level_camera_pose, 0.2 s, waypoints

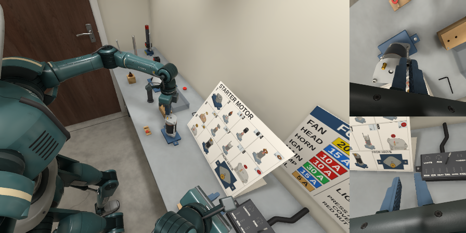R 141 476 135, 63 64 45, 58 1 -81, 24. L -16 528 550, 0 100 0, 31 0 95, 7. Base. Camera 673, 2 71 70, 100 -3 0
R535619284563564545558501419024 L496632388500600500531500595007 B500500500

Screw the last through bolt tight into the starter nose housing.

L496632388500600500530500595022
